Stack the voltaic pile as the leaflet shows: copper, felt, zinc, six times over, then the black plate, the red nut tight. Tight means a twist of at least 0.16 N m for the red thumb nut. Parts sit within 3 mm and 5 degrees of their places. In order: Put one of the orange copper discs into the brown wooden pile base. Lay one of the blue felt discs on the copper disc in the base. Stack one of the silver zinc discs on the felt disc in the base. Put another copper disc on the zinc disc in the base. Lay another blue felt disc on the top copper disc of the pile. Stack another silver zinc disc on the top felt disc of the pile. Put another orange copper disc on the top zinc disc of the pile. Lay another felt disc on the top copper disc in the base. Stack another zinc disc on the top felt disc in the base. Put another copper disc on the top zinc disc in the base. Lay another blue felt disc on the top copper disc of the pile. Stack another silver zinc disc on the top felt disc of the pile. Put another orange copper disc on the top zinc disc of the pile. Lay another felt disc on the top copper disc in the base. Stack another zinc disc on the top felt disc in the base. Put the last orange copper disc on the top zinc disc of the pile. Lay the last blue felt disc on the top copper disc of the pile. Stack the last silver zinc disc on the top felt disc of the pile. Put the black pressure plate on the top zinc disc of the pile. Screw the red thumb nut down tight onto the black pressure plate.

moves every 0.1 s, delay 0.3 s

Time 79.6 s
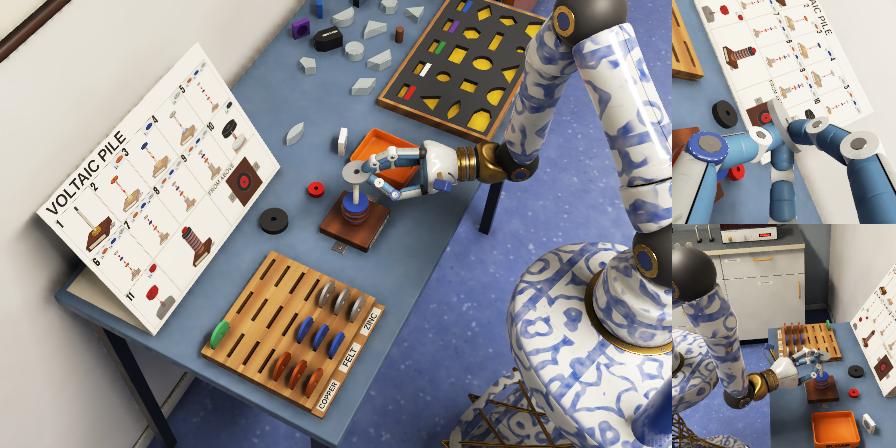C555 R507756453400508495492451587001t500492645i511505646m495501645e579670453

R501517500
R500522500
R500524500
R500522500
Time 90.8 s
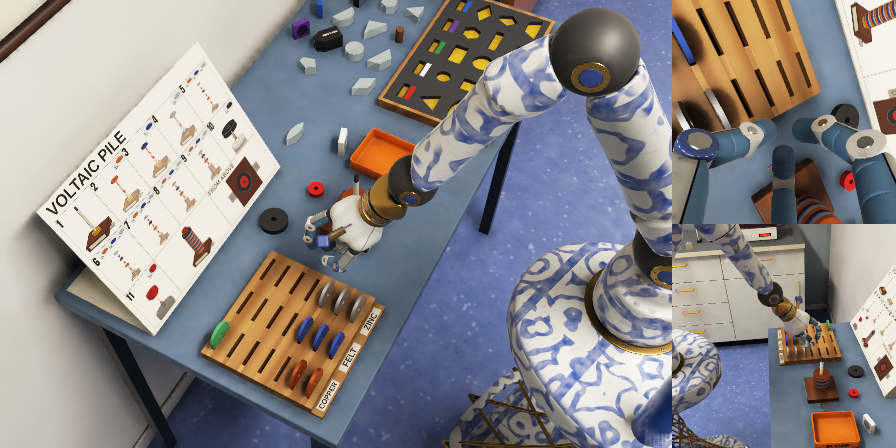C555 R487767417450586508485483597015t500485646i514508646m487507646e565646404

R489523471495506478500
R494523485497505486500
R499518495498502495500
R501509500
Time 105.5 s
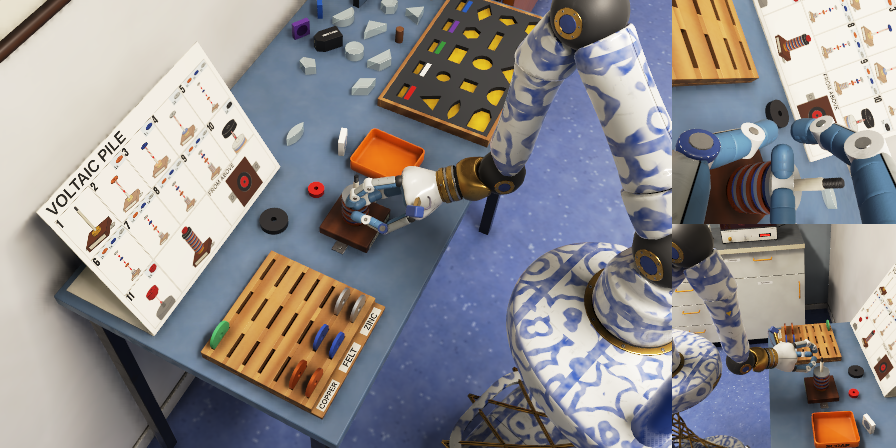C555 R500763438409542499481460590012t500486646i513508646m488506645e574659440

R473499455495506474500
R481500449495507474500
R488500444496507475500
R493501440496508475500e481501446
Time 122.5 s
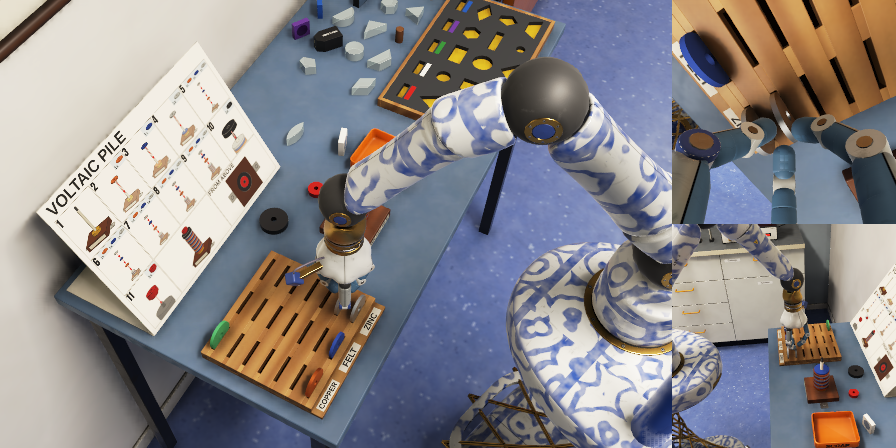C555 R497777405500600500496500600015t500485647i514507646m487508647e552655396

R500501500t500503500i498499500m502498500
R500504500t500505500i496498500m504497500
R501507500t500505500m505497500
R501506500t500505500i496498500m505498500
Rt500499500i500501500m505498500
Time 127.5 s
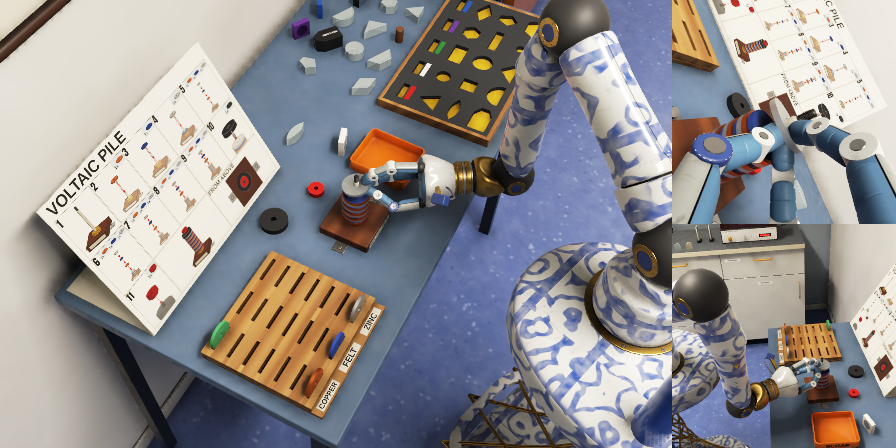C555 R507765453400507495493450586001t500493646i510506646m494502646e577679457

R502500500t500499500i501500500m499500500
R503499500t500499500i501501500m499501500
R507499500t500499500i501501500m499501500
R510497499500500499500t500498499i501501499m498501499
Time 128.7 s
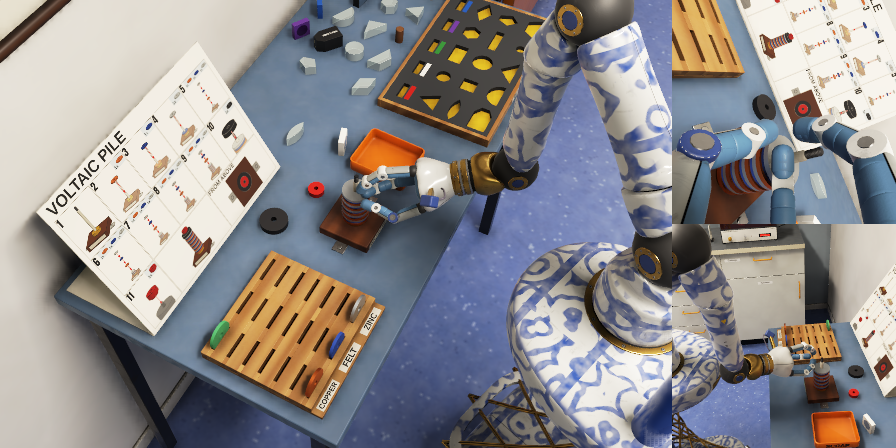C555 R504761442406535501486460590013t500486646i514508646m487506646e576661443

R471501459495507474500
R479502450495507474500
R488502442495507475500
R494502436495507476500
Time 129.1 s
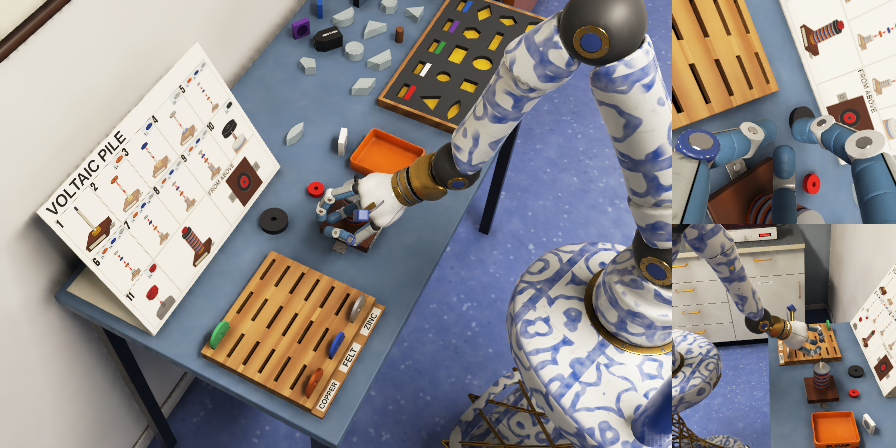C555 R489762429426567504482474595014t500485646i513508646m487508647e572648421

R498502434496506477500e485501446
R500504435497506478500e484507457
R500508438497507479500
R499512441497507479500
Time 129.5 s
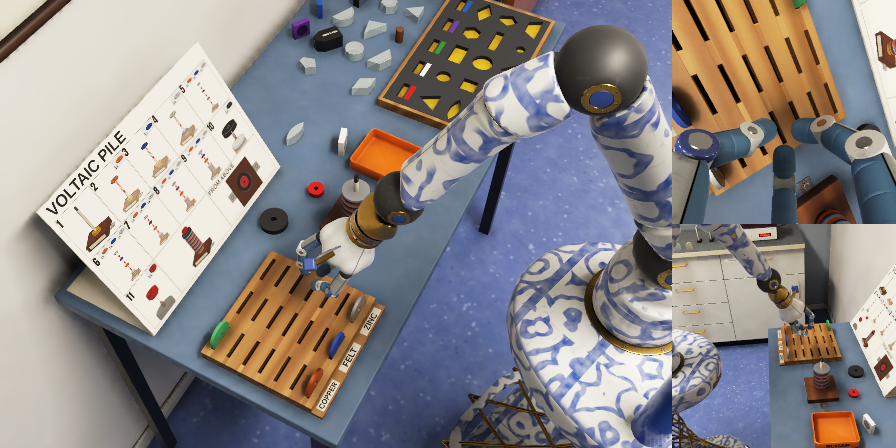C555 R485764402455589504484488598014t500485646i513508646m487508647e565645398

R497518452496506480500
R496524467496505482500
R497523484498503489500
R499518495499501496500
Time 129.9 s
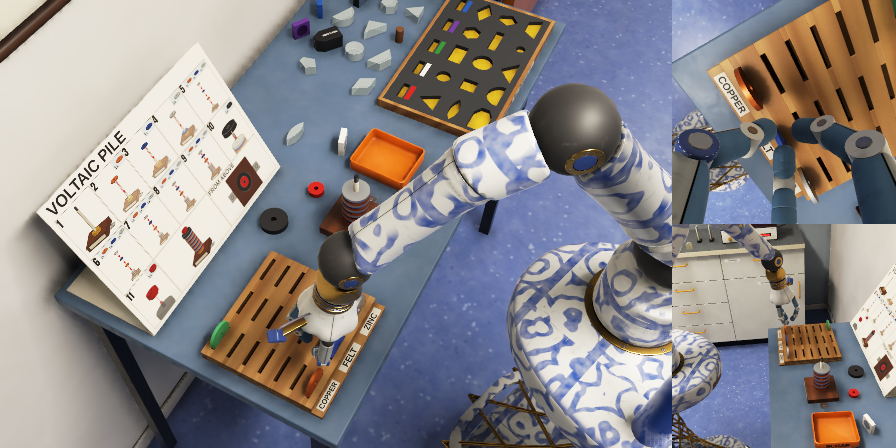C555 R486770373490599502493497600014t500485646i513508646m487508647e553654380

R501509500
hold
hold
hold
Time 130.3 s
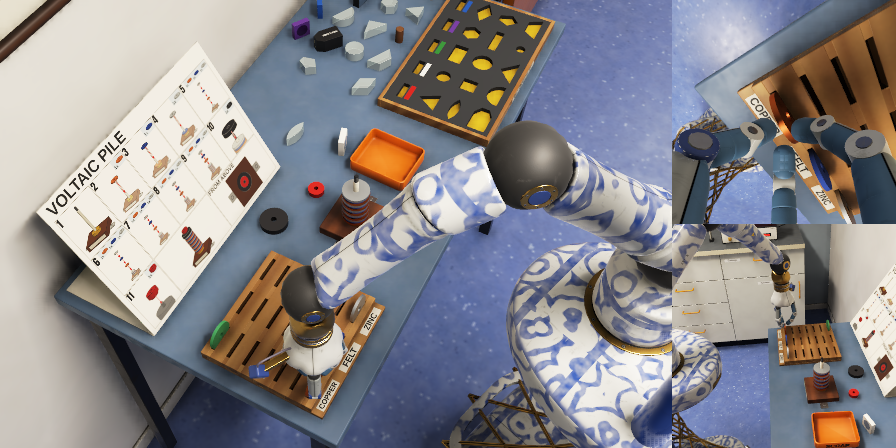C555 R486777368500600500496500600014t500485646i513508646m487508647e546661379

R500504500t500504500i496498500m504497500
R500508499
R500506499t500504500i496498500m505497500
Rt500504500i500499500m505497500
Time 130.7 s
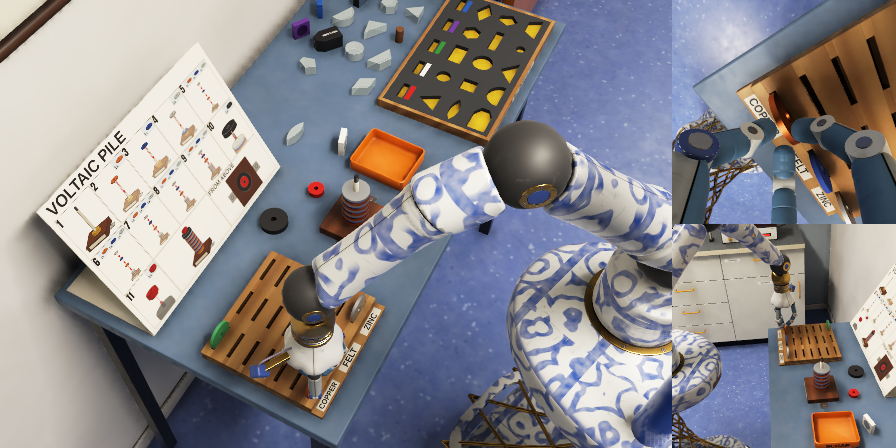C555 R486778368500600500496500600014t500485646i513508646m487508647e546661379

Rt500502499i496497498m504498498
Rt500507496i488493493m510495493
Rt500511493i481489488m516492489
Rt500512493i480488486m516493489
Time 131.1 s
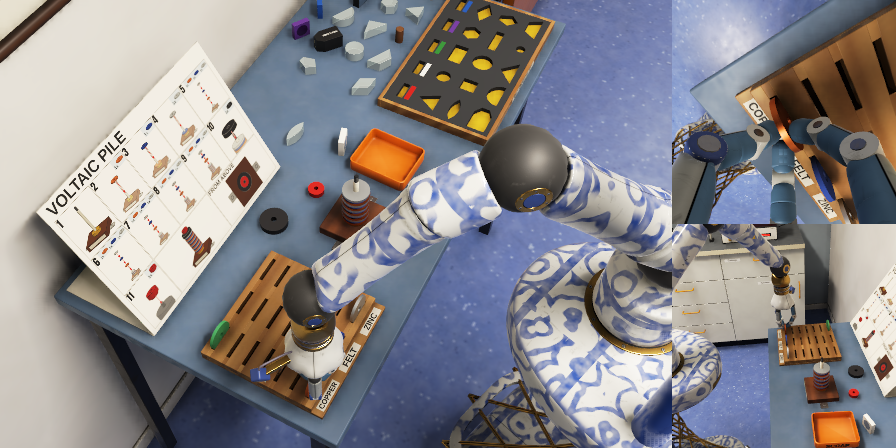C555 R486780368500600500496500600006t500489647i512507647m491504647e545662379

Rt500512493i480488486
Rt500511494i481489487m516493489
R500494500
R500487501500500501500
R501477503501499504500
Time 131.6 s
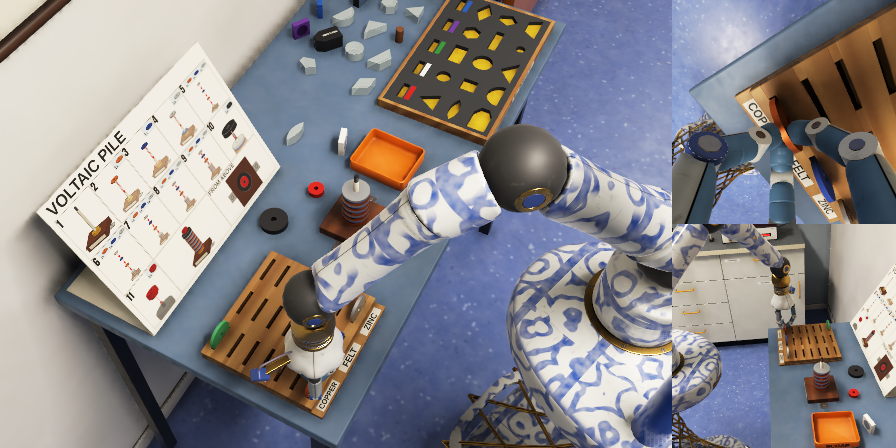C555 R486780368500600500496500600001t500491645i510506646m494502645e545662379

R501469507502497509500
R500465519502495514500
R498465533503494518500
R496472548504494520500t500512494
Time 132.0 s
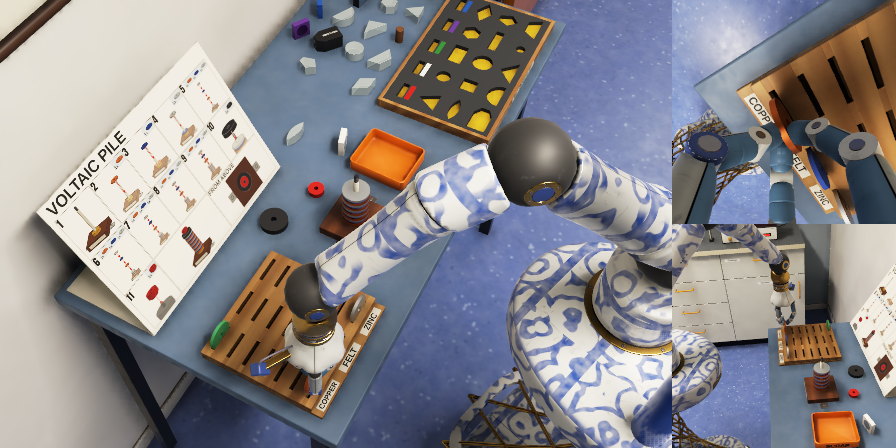C555 R486774369497600500495499600001t500491645i510506646m494501644e549659379

R495480558504494521500
R496488563504494521500
R499494565505494521500
R504498564505493523500
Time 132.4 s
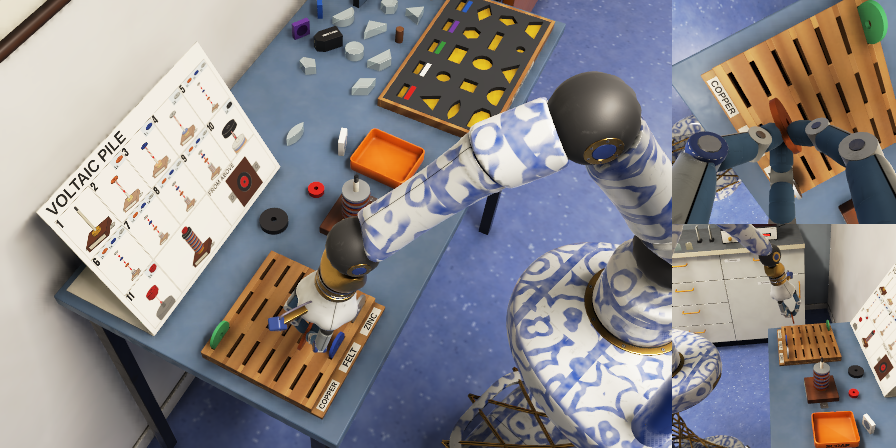C555 R484760382471596503488493599001t500492645i510506646m494501644e563646384

R510498561505493525500e517503557
R520497554505493525500e517505549
R529498544505493525500
R537499537505494526500
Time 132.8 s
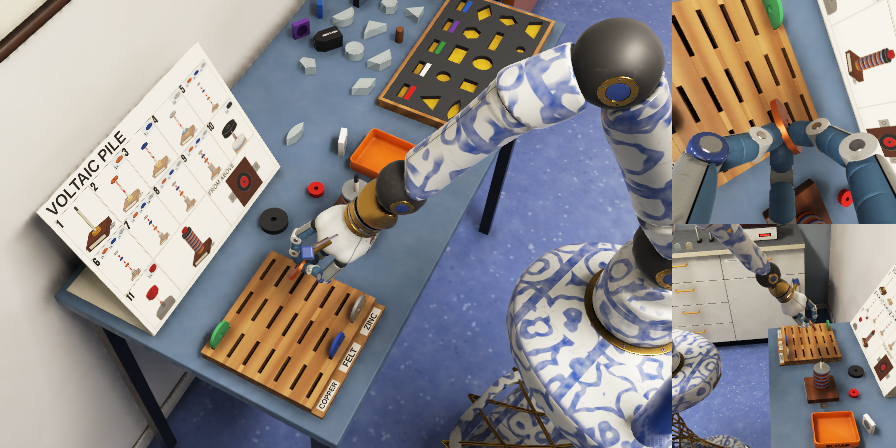C555 R482757411441581505482482597001t500492645i509506646m494501645e570643403

R542499532505494526500
R541499530506494525500
R536501530506494523500
R525504531505494521500
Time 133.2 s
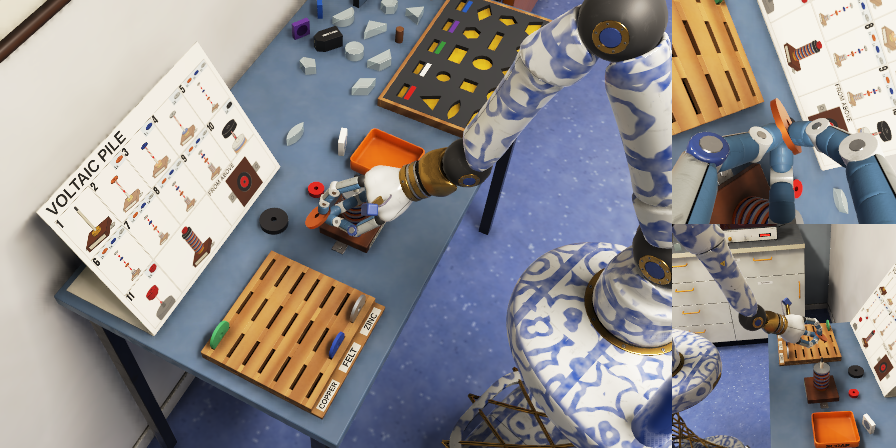C555 R493754432415553503483467593001t500492645i509506646m494501645e576646422

R514507531504495519500
R503509525503497514500
R496508516502498507500
R495505507501499503500
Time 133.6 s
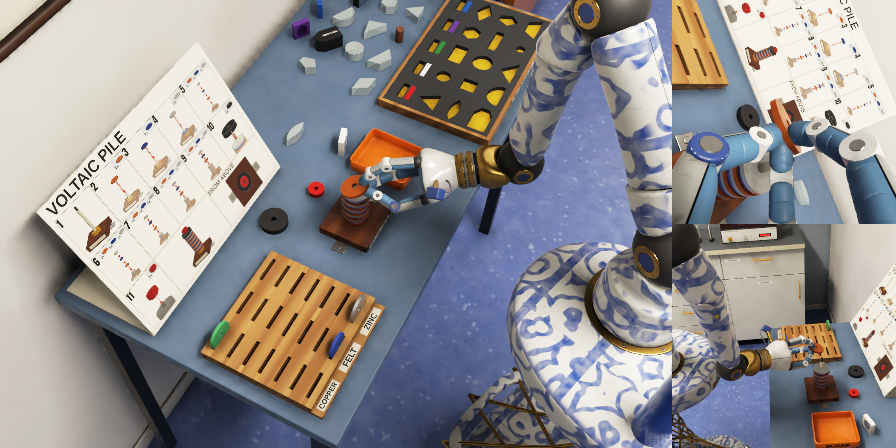C555 R507753445402521498489454588001t500492645i509506646m494501644e581660445

hold
hold
R500500500
hold
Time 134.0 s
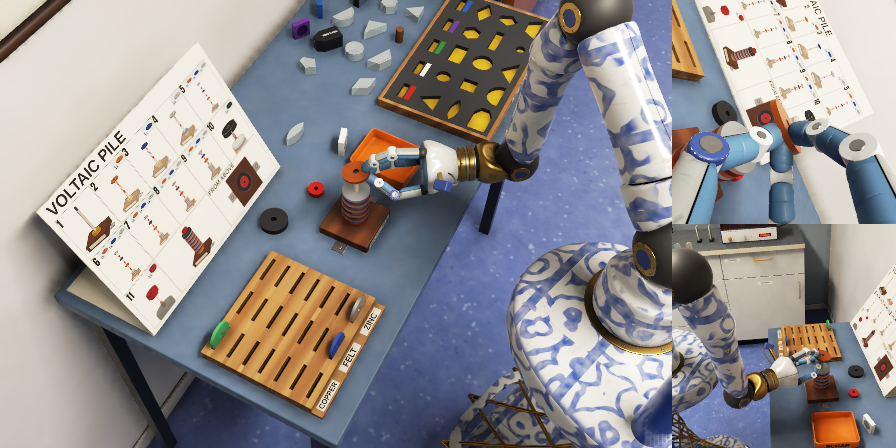C555 R507756453400507495492450586001t500492645i509506646m494501644e581671454

R501501500502500500500
R502502499505500500500
R501503499
R500506499
R500509500
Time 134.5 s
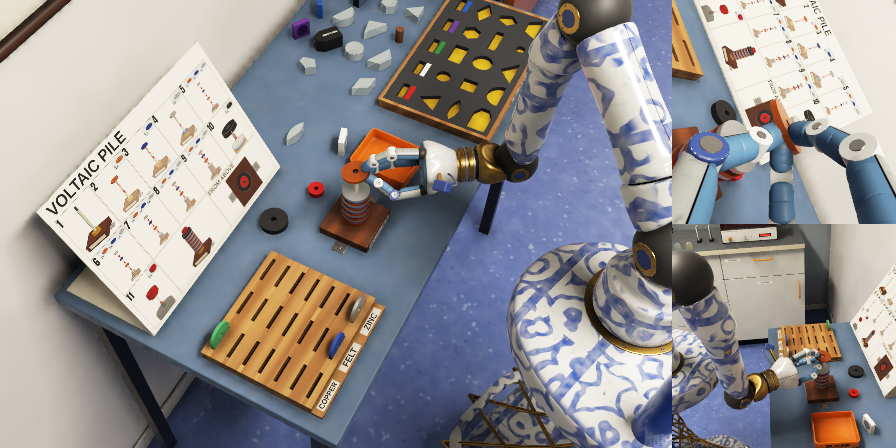C555 R507756453400507495492449586001t500492645i509506646m494501644e581671454

R500511500
R500512500
R500510500
R500506500
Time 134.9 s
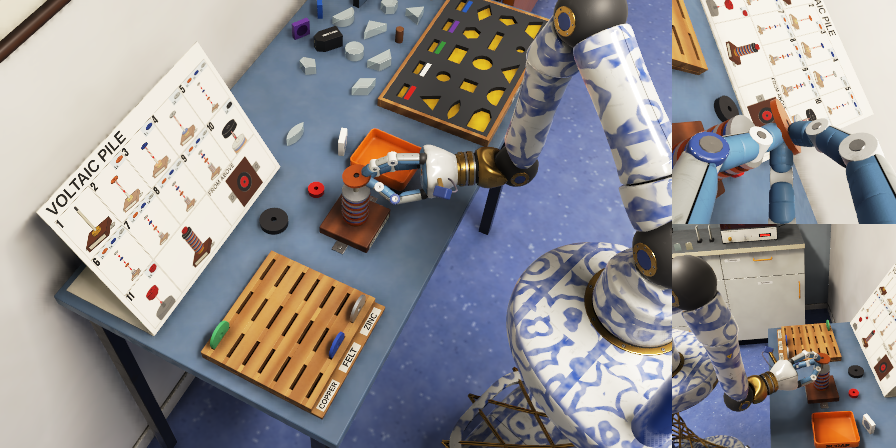C555 R508759453400507496493446584001t500492645i509506646m494501644e580673456

hold
hold
hold
R501499500t500506497i490494494m508496495
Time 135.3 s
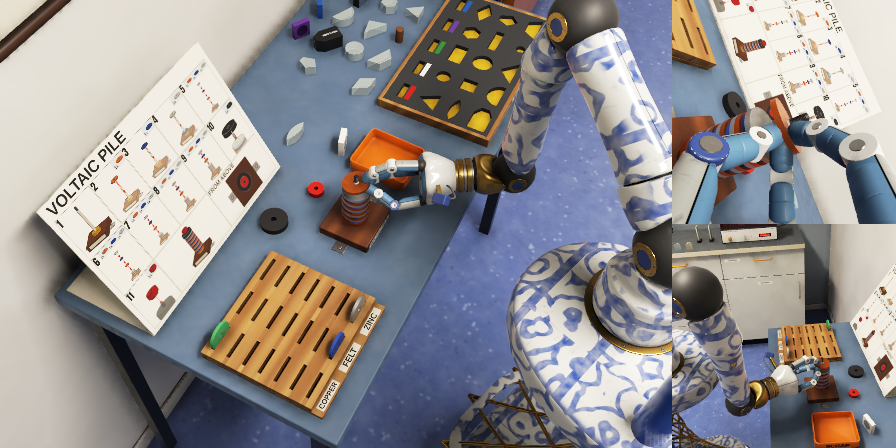C555 R507763453400507496492446584001t500492645i509506646m494501644e579678458

Rt500501500i499500500m501500500
R502500500t500499500i501500500m499501500
R503500500t500498500i501501500m499501500
R506499500t500498499i501500499m499501499
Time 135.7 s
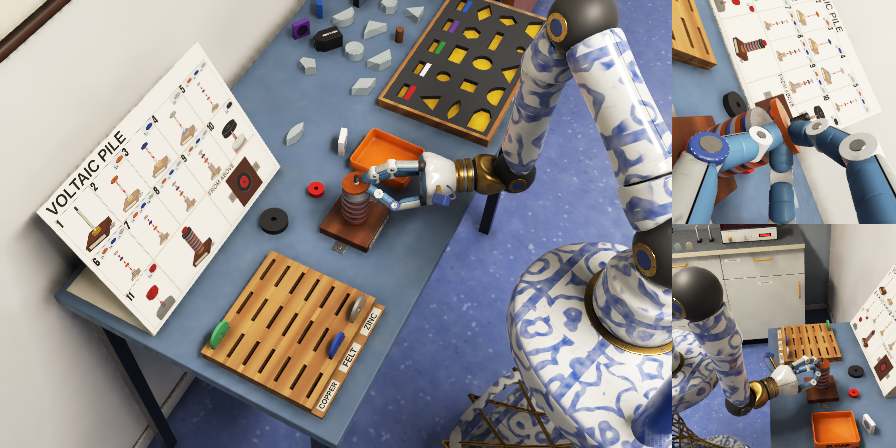C555 R508763453400507496492446584002t500492645i510506646m493501645e580678458

R509497499t500498499i502501499m498501499
R510492495499502495500
R507487489497504489500t500499500i501500500
R494489483496505483500t500499501m498502501
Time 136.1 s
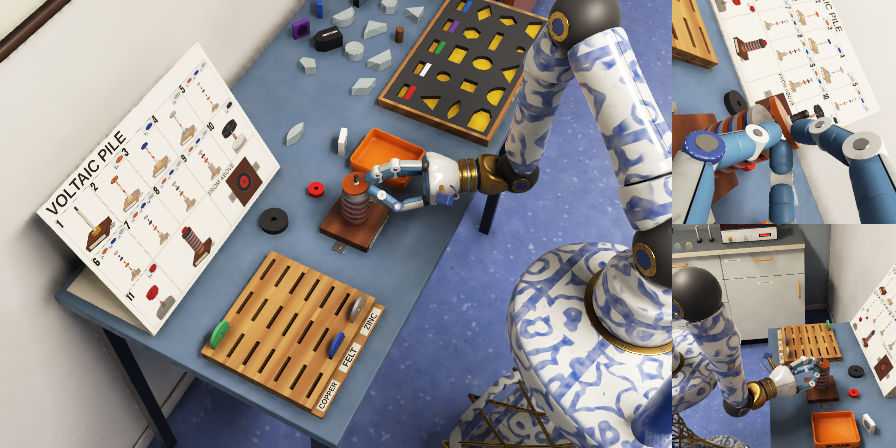C555 R509763453400507496493446584006t500489645i512508646m492502645e580677458

R480495480495506479500t500498501m497503501
R471499481494507477500t500498501m497504502
R468501484494507476500t500498501
R468502483494508476500
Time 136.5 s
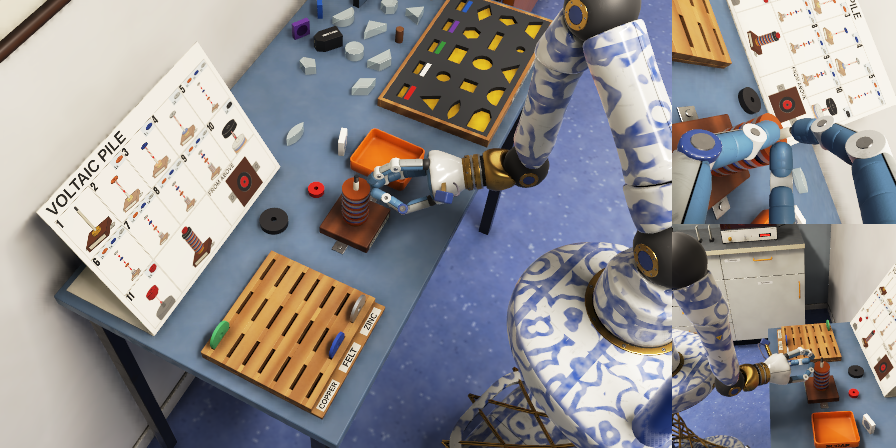C555 R509759447403526501488452587010t500487645i513508646m489504645e581665449

R470502480494508476500
R476502473494508476500t500499500
R483502465494508476500i501500500
R491503455494507476500
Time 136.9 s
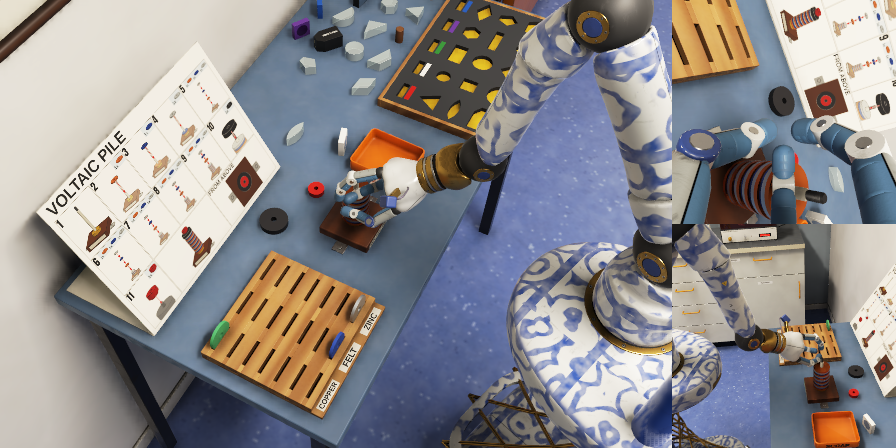C555 R496761439419558507483465592013t500485646i513508646m487507646e576650429

R497504447494507476500
R502505443494507477500
R505506441495507477500e484502457
R506510442495507477500e480509468
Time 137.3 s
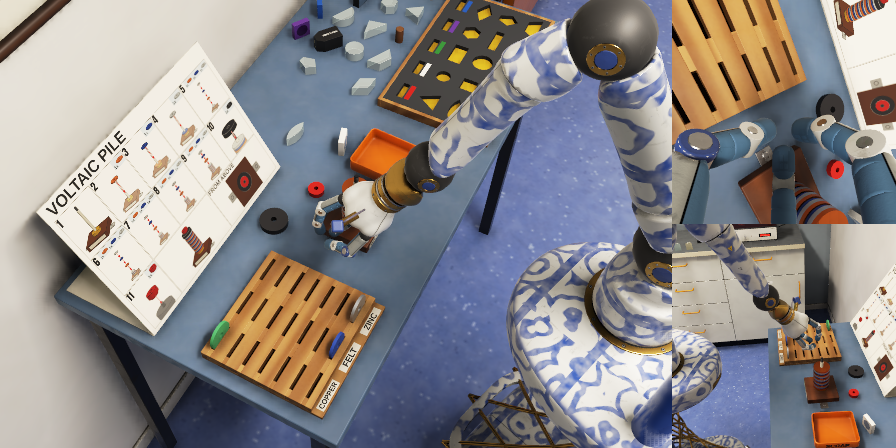C555 R491764422445583508484480597014t500485646i514508646m487507646e571644411

R504514447495507477500
R501521458495506478500
R499525472495505481500
R499522486497504489500
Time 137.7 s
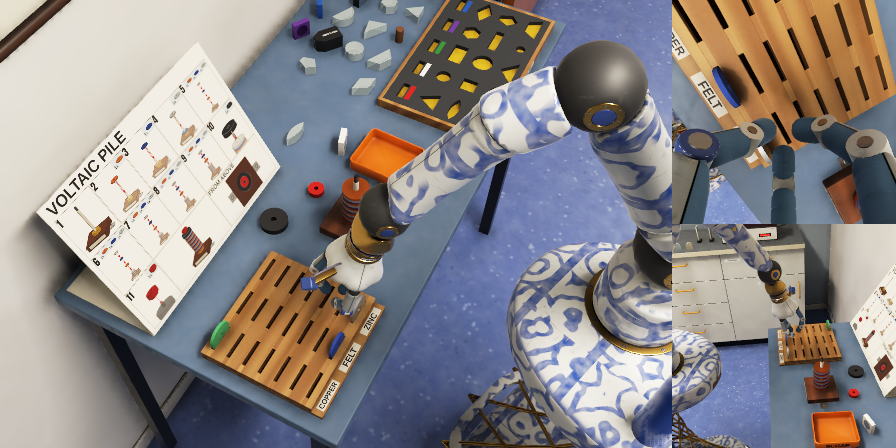C555 R494767396477597505490493599015t500485646i514508646m487507646e564645393

R500516496499502496500
R501508500
hold
hold
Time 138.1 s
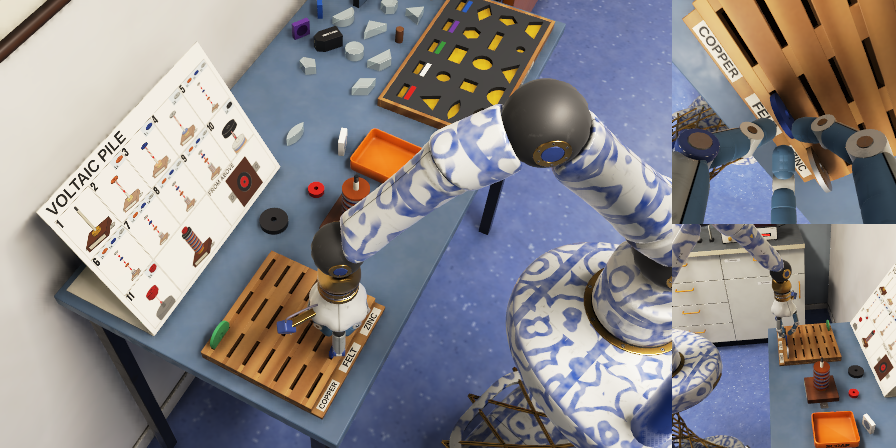C555 R494777385500600500496500600015t500485646i514508646m487507646e552655388

R500500501
hold
hold
R500504500t500504500i496498500m504498500
R500508500
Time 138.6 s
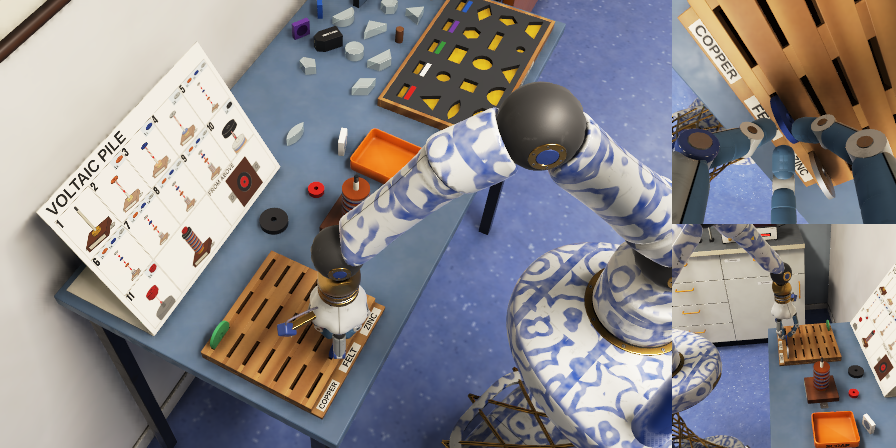C555 R495778385500600500496500600015t500485646i514508646m487507646e550656388

R500507500t500505500m504498500
Rt500505500i500501500m504498500
Rt500502499i496498498m503498498
Rt500505496i490494494m508496494
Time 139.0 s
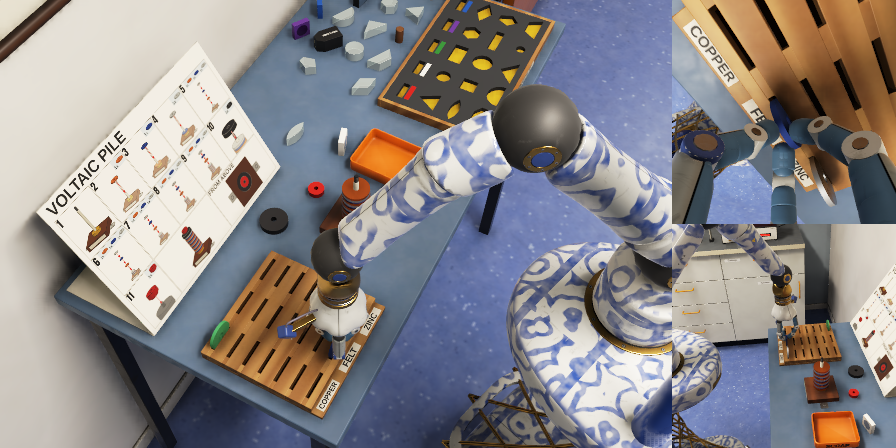C555 R494780385500600500496500600009t500488646i511506647m490506647e549657388

Rt500509494i484490490m513493491
Rm512495493
hold
R500499500
